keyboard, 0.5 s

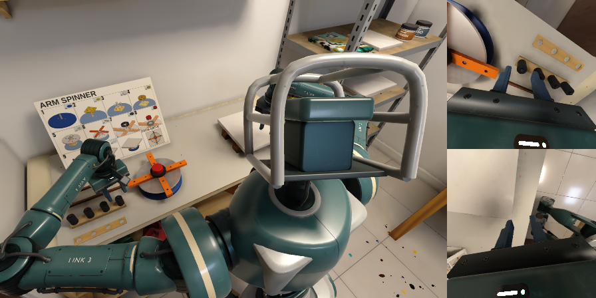R 202 582 699, 0 100 -1, 79 -1 -61, 34. L -330 685 448, -1 100 0, -70 -1 -71, 42. Base. Camera 771, 4 71 70, 100 -5 0

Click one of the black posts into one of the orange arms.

L> a2 f36 s1
